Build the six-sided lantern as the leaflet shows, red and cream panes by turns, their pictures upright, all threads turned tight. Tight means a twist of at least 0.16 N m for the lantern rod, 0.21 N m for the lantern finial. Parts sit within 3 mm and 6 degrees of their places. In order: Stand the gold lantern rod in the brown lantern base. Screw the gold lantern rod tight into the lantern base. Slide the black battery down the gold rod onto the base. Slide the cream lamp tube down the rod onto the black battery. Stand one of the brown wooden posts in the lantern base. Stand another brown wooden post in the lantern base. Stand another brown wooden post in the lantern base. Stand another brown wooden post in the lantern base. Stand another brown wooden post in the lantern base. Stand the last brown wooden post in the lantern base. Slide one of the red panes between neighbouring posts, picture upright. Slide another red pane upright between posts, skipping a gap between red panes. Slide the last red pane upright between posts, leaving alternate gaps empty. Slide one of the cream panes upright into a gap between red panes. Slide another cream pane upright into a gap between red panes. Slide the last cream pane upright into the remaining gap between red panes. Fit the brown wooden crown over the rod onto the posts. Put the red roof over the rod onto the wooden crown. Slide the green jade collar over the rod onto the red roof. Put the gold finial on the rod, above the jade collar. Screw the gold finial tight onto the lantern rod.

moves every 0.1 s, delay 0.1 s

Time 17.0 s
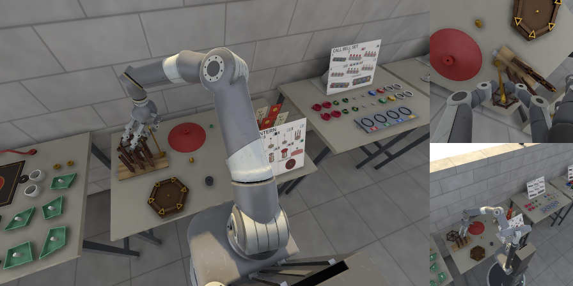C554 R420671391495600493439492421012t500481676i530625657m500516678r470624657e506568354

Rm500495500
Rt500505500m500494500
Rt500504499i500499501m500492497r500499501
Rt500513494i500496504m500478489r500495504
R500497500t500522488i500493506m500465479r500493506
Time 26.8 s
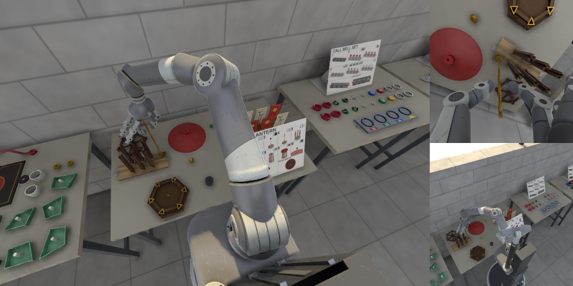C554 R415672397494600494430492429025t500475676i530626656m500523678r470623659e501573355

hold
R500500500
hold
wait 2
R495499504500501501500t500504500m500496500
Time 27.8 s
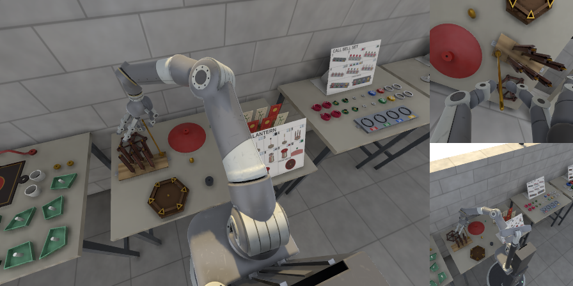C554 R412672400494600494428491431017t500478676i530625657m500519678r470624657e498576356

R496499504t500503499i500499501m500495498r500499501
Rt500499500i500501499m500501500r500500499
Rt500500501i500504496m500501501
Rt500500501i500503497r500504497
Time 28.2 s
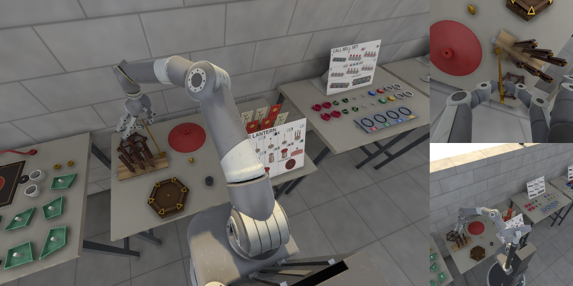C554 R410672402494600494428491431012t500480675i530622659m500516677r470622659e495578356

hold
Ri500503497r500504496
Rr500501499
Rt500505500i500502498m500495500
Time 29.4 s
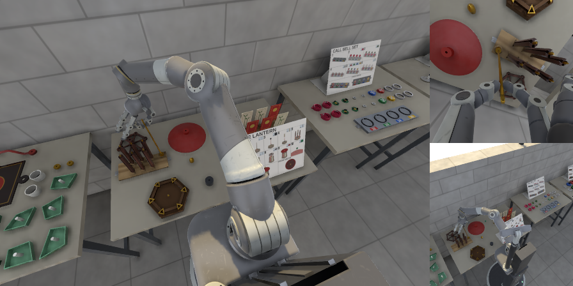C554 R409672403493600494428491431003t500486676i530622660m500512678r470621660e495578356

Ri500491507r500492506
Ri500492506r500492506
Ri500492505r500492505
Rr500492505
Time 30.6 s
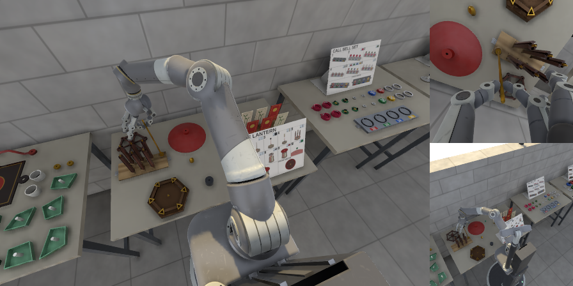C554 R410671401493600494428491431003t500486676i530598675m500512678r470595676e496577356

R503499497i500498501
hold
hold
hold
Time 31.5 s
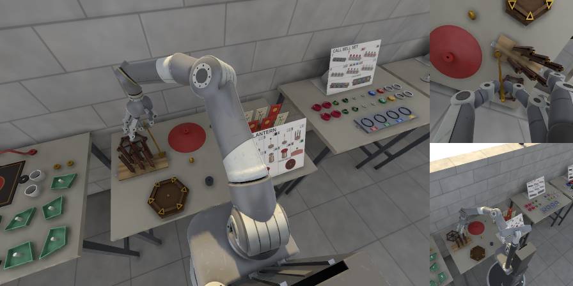C554 R413671398493600494428491431003t500486676i530595676m500512678r470594676e500573355

R511498488
R510499489
R508499490
R506499494
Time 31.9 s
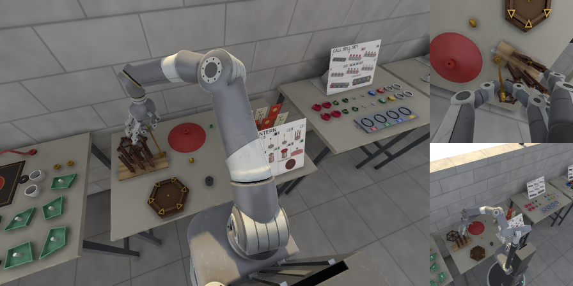C554 R418670393493600495428491431003t500486676i530595676m500512678r470594676e505569354

R504499497
R502499498
hold
hold
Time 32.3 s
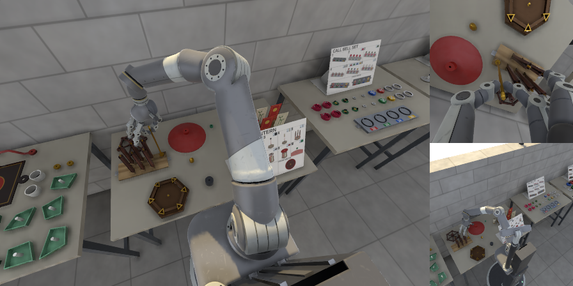C554 R420670391493600494428491431003t500486676i530595676m500512678r470594676e507567353

hold
R500498500
R500497500
R500495500
R501495500
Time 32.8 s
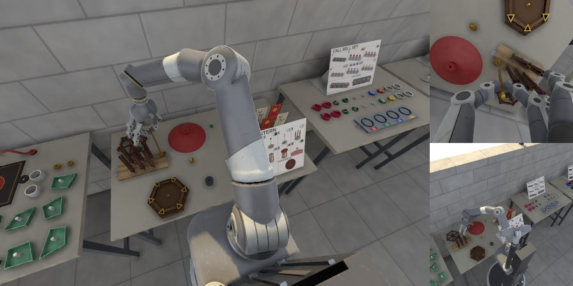C554 R420670392493600494428491431003t500486676i530595676m500512678r470594676e507567353

R501496500
hold
hold
R500499500
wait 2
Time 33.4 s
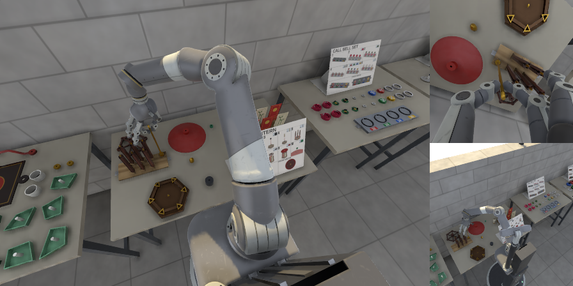C554 R420668392493600494428491431003t500486676i530595676m500512678r470594676e507566353

R500496499
R500492499
R501486499
R501480497500499500500
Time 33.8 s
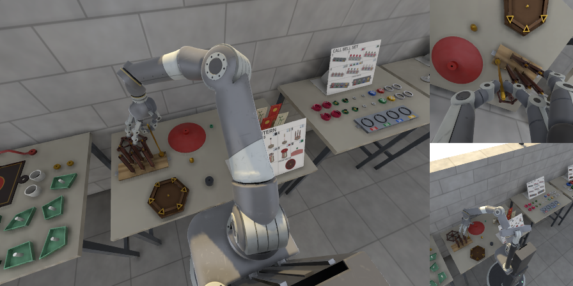C554 R420666391493600494428491431003t500486676i530595676m500512678r470594676e507566352

R502475493500496500500
R505472487500493500500
R508474478500488500500
R510477470500484499500e514483487
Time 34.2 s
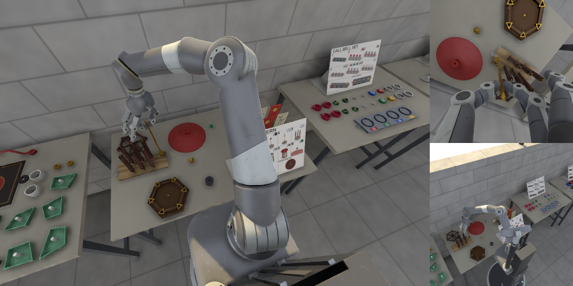C554 R421655387493600494434491425003t500486676i530595676m500512678r470594676e510560348

R512483462500479499500
R514489455499475500500
R516493450499473500500
R517497447499472500500
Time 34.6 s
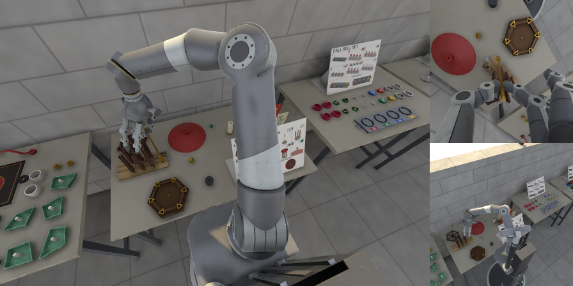C554 R427648369496600493463492407003t500486676i530595676m500512678r470594676e517551341

R517501447499471500500
R516503448499471500500e515490489
R515506451499473500500e512493493
R514510455499475499500e509496495
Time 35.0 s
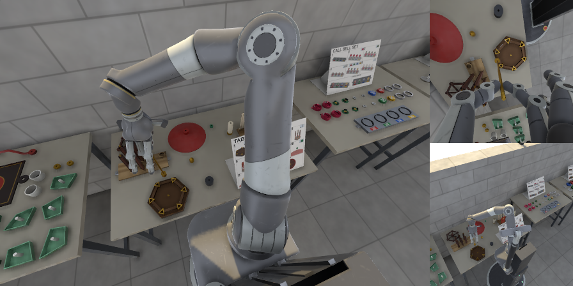C554 R435649346499600492507492401003t500486676i530595676m500512678r470594676e525544334

R512513463499480499500
R509514472499485500500
R506514481499490500500
R504513489499494500500
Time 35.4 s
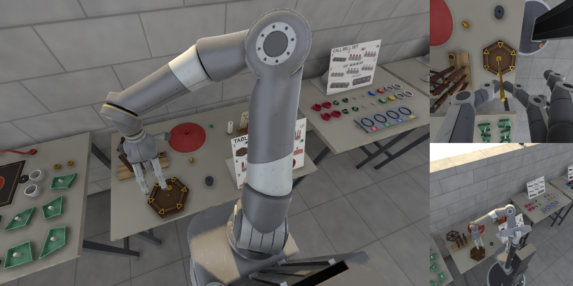C554 R440655331502600492534492407003t500486676i530595676m500512678r470594676e527543332

R501510495499497500500
R501507498
R501504499
R500502500
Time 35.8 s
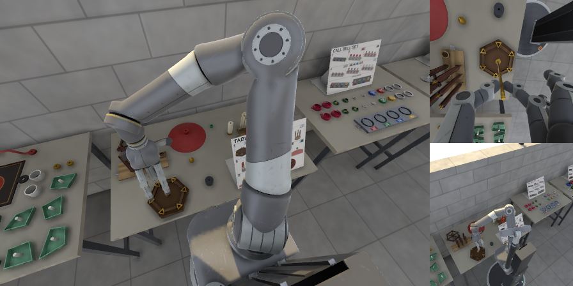C554 R441660329502600491538491408003t500486676i530595676m500512678r470594676e526544334

hold
hold
hold
hold
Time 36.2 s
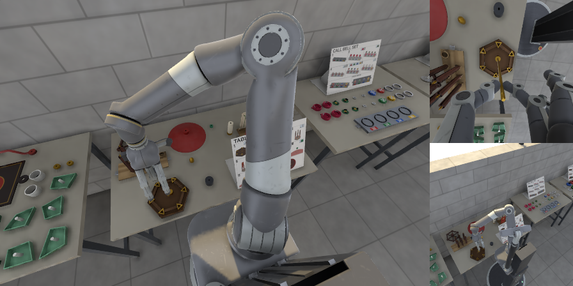C554 R440660329502600491538491408003t500486676i530595676m500512678r470594676e526544335

R500501501500500501500
R500502501499500502500
R500502501
R500502501499500501500
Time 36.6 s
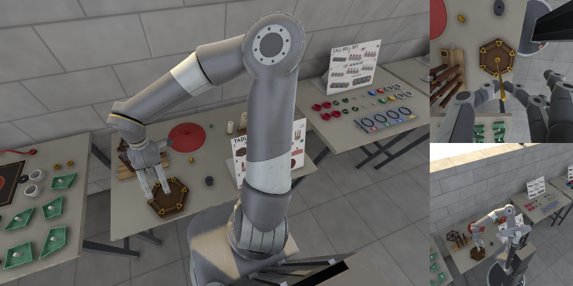C554 R440661329500599490538491408003t500486676i530595676m500512678r470594676e527545335

R499503501
R500503500500500501500
R500503500
R500504500
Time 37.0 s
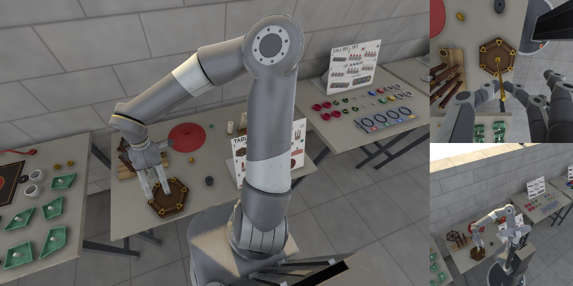C554 R440662329499599489538491408003t500486676i530595676m500512678r470594676e527546336

R500504500
R500504500
R500504500
R500504500
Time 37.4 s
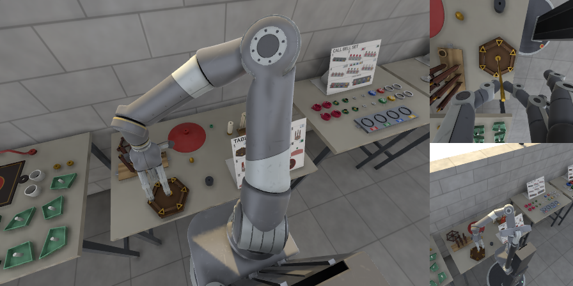C554 R440664329499599489538491408002t500486675i530595676m500512678r470594676e527546337

R501504500
R501504500
hold
hold
R500497500
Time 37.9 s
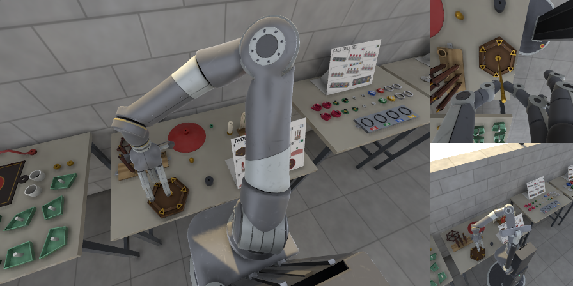C554 R440665329499599490538491408002t500487675i530595676m500513678r470594676e526547338

R501492500
R500489500
R500489500
R500493500
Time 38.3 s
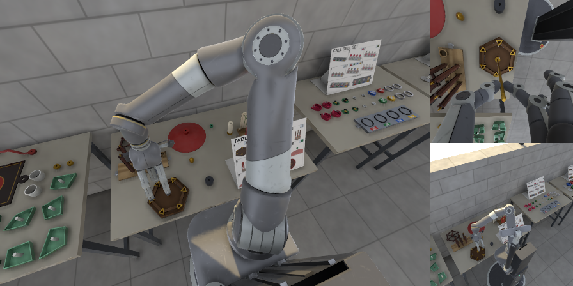C554 R440662329499599490538491408002t500487675i530595676m500513678r470594676e527546336

R500496500
R500497500
hold
hold
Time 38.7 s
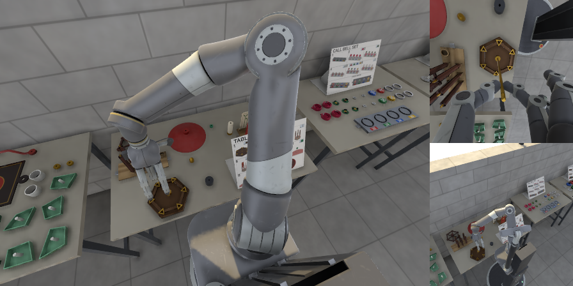C554 R440660329499599490538491408003t500487675i530595676m500513678r470594676e528545335

hold
hold
R501498500499500501500
R501497500
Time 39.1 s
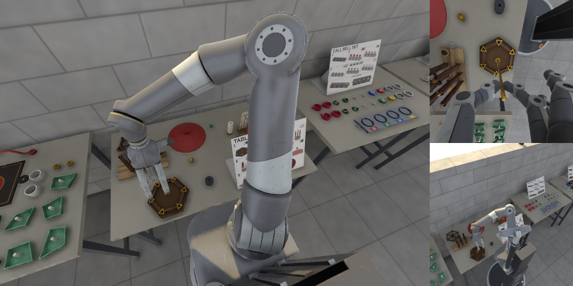C554 R440660329499599490538491408003t500487675i530595676m500513678r470594676e528545335

R501497500499500502500
R500498500499500503500
R500499500499500503500
R500501500
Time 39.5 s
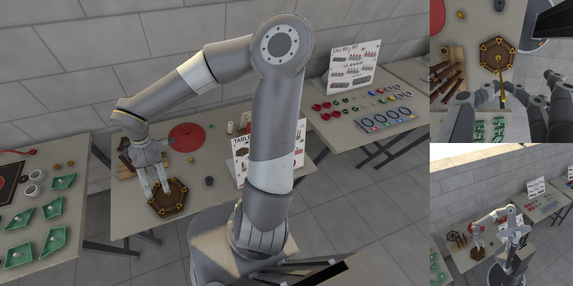C554 R440659329496599488539491408003t500487675i530595676m500513678r470594676e531545336

R500503499500500501500
R500503499
R501502500
hold
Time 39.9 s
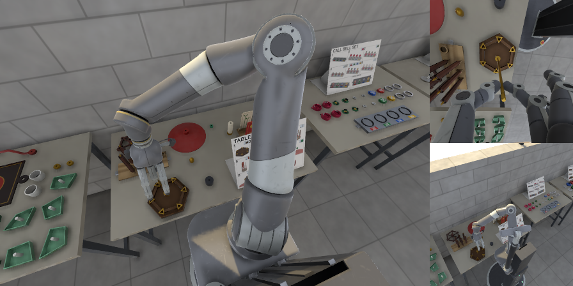C554 R440660329494599488539491408003t500487675i530595676m500513678r470594676e532546336

R500500500
hold
hold
hold
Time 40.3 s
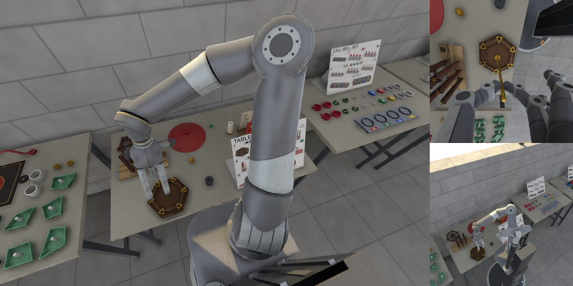C554 R440661329494599488539491408003t500487675i530595676m500513678r470594676e532546336

R500500500
R500501500499500501500
R500502500t500507498m500485494
R500502500500500501500
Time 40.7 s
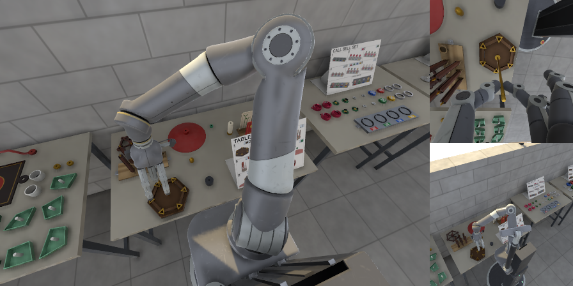C554 R440661329493599487539491408003t500487675i530595676m500513678r470594676e532546337

R500502499
R500503499
R500504500
R500504501
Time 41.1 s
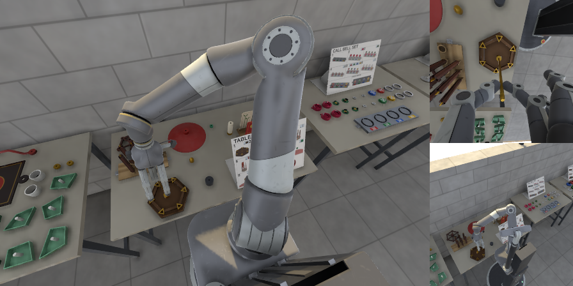C554 R440662329493599487539491408003t500486676i530595676m500512678r470594676e532547337

R500503500
R500504500
R500504500
R500504500
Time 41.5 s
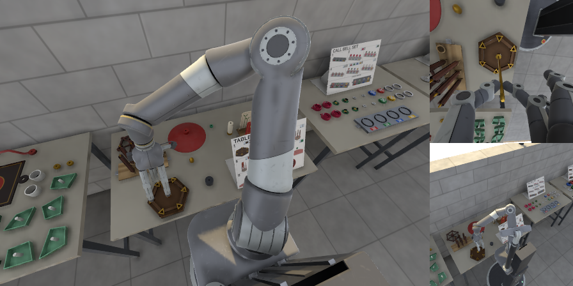C554 R440664329493599487539491408003t500486676i530595676m500512678r470594676e531547338

R501506500
R501506500
R500505500
hold
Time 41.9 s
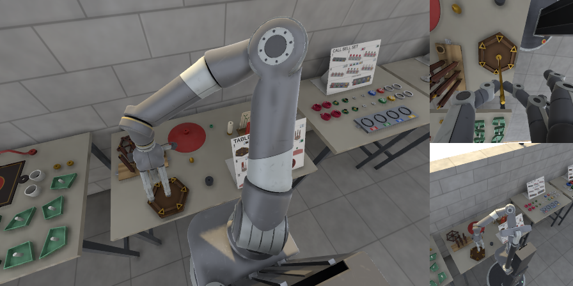C554 R440666329493599487539491408002t500486676i530595676m500512678r470594676e530548339

hold
hold
R501496500m500487495
R501490500
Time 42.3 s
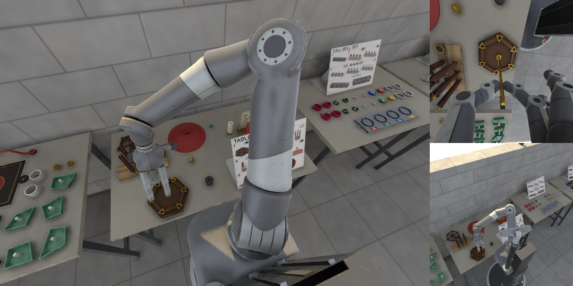C554 R440666329493599487539491408002t500486676i530595676m500512678r470594676e530548339

R500488500
R500490500
R500493500
R500495500
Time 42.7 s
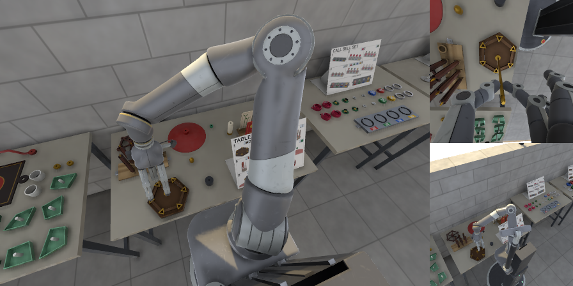C554 R440662329493599487539491408003t500486676i530595676m500512678r470594676e532546337

R500497500
hold
hold
hold
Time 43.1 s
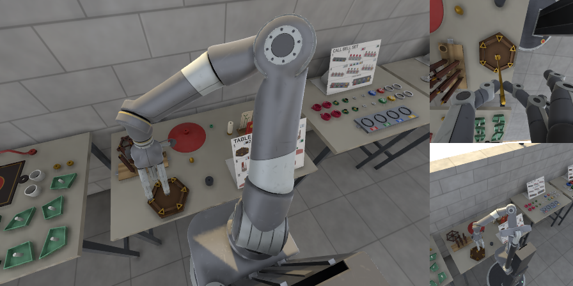C554 R440661329493599487539491408003t500486676i530595676m500512678r470594676e532546337

hold
R500500500500500501500
R501501500
R501503500500500501500
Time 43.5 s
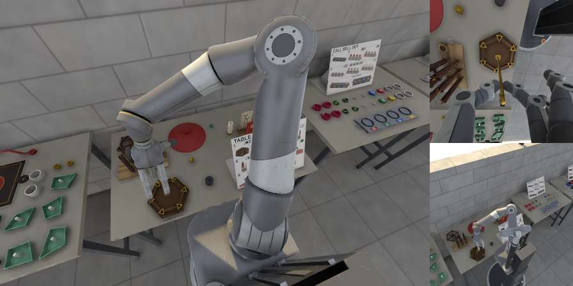C554 R440661329492599487539491408003t500486676i530595676m500512678r470594676e533546337

R501504500
R501504500500500501500
R501503500
R501503500t500509496
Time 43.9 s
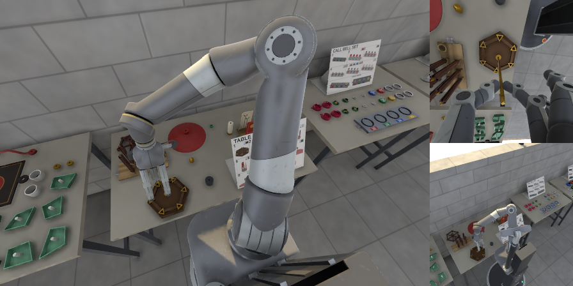C554 R440663329491599487539492408003t500486676i530595676m500512678r470594676e533547337

R500504500
R500505500
R501504499
R501504499
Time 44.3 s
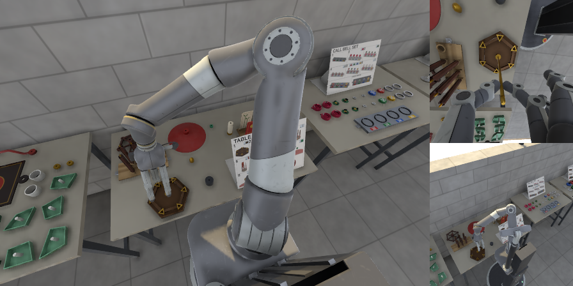C554 R440665329491599487539492408002t500486676i530595676m500512678r470594676e533547338

R500504500
R499504501
R500503501
R500502500
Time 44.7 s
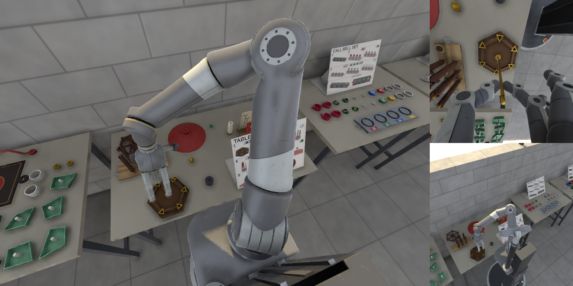C554 R440667329491599487539492408002t500486676i530595676m500512678r470594676e532548339

hold
hold
R501499500499514498500
R501499500497529497500
R500500499497541496500
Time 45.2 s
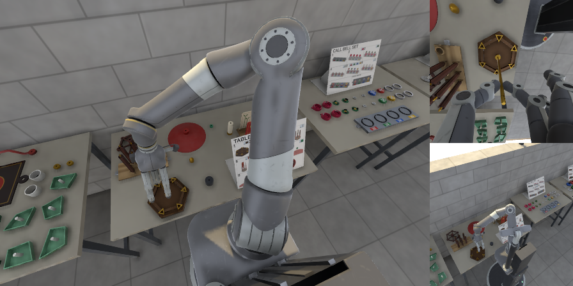C554 R440667329491599487531491405003t500486676i530595676m500512678r470594676e531547338

R500500499496549495500
R500500499496552496500
R500500499497553496500
R500500499498552496500
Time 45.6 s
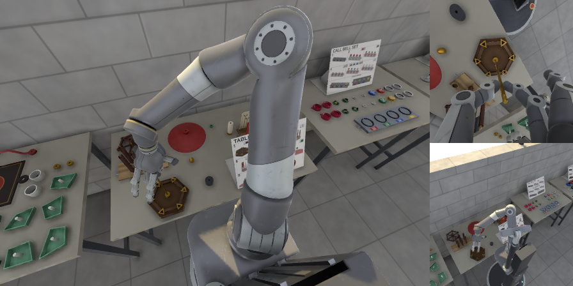C554 R440667329488599489461485409002t500486676i530595676m500512678r470594676e527540328

R500500499498551496500
R500500499498550497500
R500500499499549497500e485490476
R499499500500547497500
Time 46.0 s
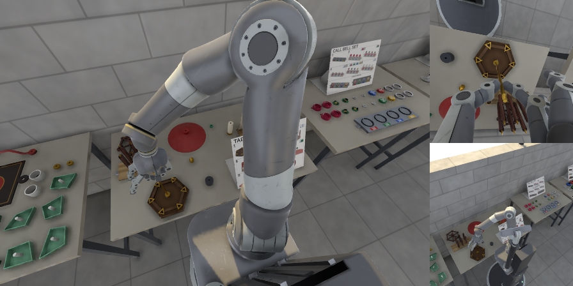C554 R440667329488599496407487466002t500486676i530595676m500512678r470594676e520533314

R499500500500545498500
R499500500500545498500
R499500500500545499500
R499500500501545500500
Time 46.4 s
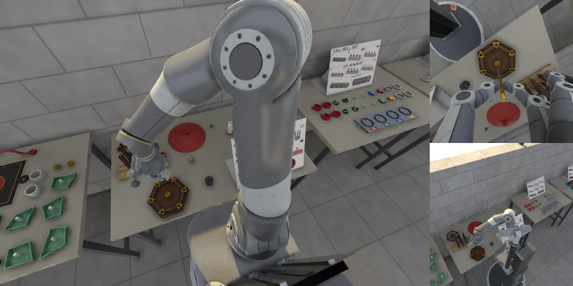C554 R440668329492600503407491536002t500486676i530595676m500512678r470594676e513530306

R500499500500544500500
R500500500500544500500
R499500500500545500500
R500499500500546500500
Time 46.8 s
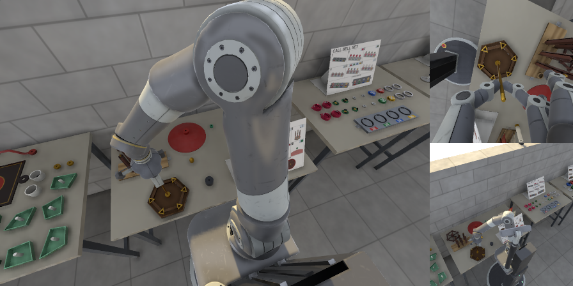C554 R440668328496600507452492587002t500486676i530595676m500512678r470594676e510529301

R500500501500546500500
R500500501500547500500
R500500501500549500500
R500500501500551500500e493503503
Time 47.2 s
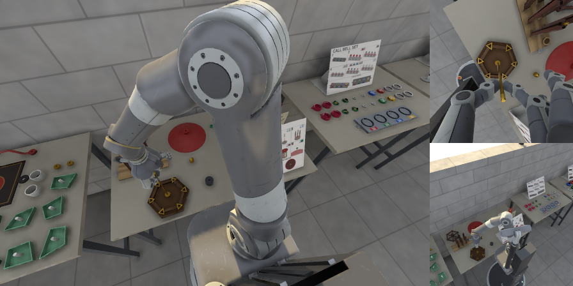C554 R440668329502600508522492597002t500486676i530595676m500511678r470594676e506530300

R500500501501553500500
R500500501500553500500
R500500501500553500500
R500500501500554500500
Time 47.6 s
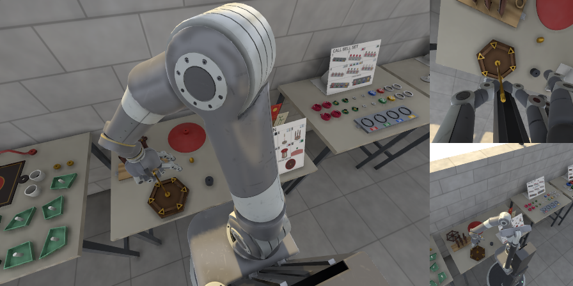C554 R440668329507600504586492551002t500486676i530595676m500511678r470594676e502531300

R500500501500554500500
R501500501500553500500
R501500500500550500500
R501500500500535500500e496500493
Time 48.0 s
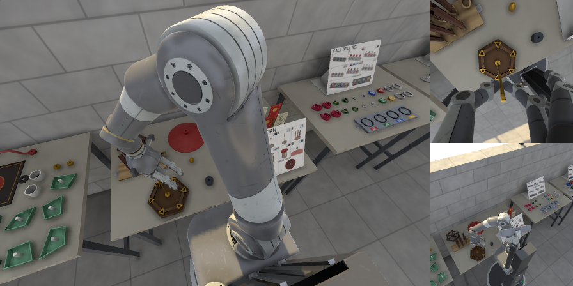C554 R440668329508600497595491470002t500486676i530595676m500511678r470594676e500531300

R501500500500519500500e492499487
R500500500500512500500e489499483
R501500500500510500500e488500482
R501500500500510500500e489501481
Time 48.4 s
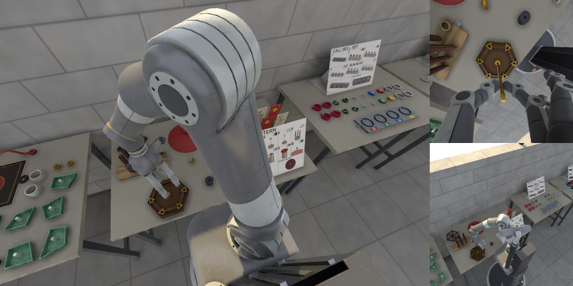C554 R440668329506600494576491436002t500486676i530595676m500511678r470594676e497531294

R501500500501510500500e488502482
R501500500501511499500e488502482
R500500500500511499500e487503483
R500500500500511500500e488504483
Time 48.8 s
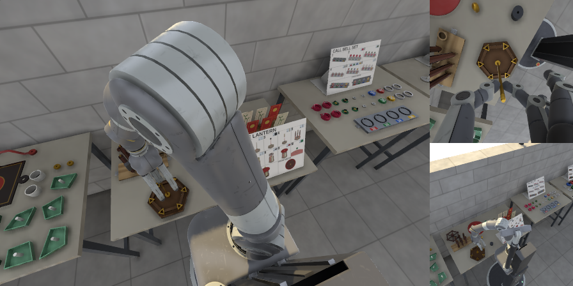C554 R440668329505600493565492424002t500486676i530595676m500511678r470594676e492532286

R501500500500512500500e488504481
R501500500500514500500e483507477
R501500500500516500500e480509473
R501500500500517500500m500489495e479512471
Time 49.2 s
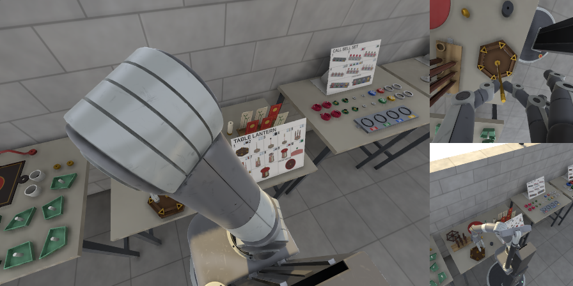C554 R440668329504600492549491413002t500486676i530595676m500511678r470594676e486534277

R501501500500516500500t500504499m500495498e480513474
R500500500500513500500t500499500m500501500e484511479
R500500500500509500500t500498500m500501500
Rt500497500m500502500
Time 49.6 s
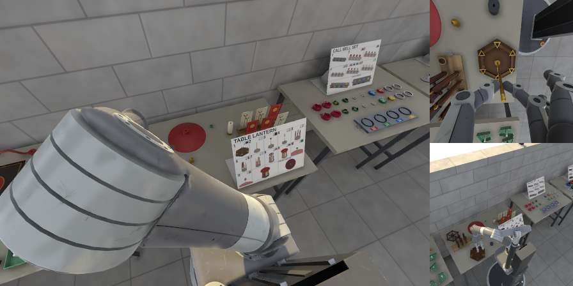C554 R440667329502600491527491404004t500485676i530595676m500512678r470594676e478539266

Rt500496500m500503500
Rt500493500i500510495m500508500r500510495
Ri500517491m500507500r500516492
Ri500520488r500521488
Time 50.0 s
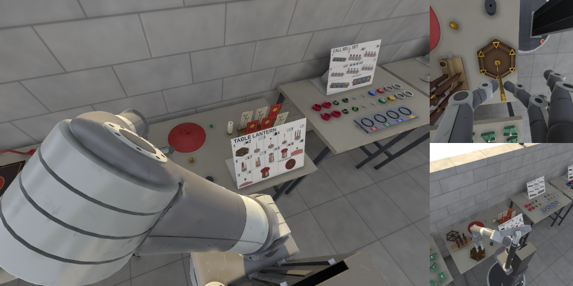C554 R440668329501600491523491403012t500481676i530597676m500516678r470596675e477539265

Ri500516489r500515490
R500500500500491500500i500513490r500512491e495504494
R499499500501477500500i500509492r500509494
R499499499501463500500i500506495r500508494e503497505
